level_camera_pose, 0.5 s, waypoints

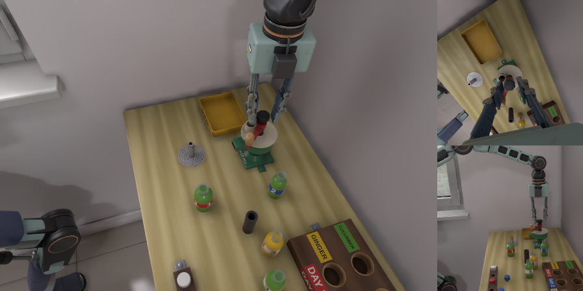R 111 425 412, 1 100 -1, 100 -1 9, 36. Camera 571, 3 79 61, 100 -4 0
R528606353501600499600499509036

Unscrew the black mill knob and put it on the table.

R528606353501600499563499422036
